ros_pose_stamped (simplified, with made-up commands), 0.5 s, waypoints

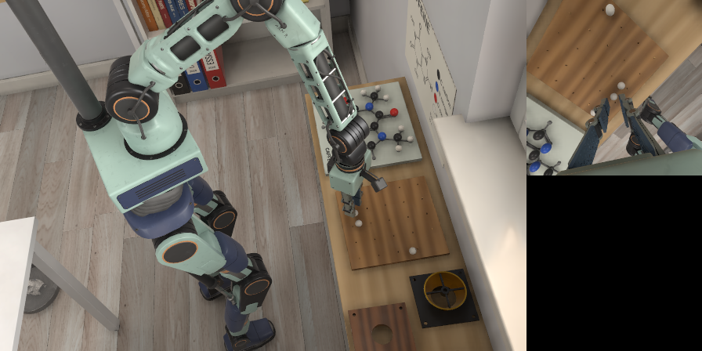R 377 -268 56, 0 0 -100, -83 -55 0, 24. Base. Camera 30 -906 1260, 13 57 -81, 88 -44 -16
pose: {position: {x: 0.3773, y: -0.2681, z: 0.0559}, orientation: {x: 0.882, y: -0.472, z: 0.002, w: 0.000}}
gripper: {position: 0.0238}
base: {forward: 0.0000, left: 0.0000, turn_left: 0.000}

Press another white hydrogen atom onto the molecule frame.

pose: {position: {x: 0.3772, y: -0.2675, z: 0.0357}, orientation: {x: 0.882, y: -0.472, z: 0.002, w: 0.000}}
base: {forward: -0.0001, left: -0.0001, turn_left: 0.000}
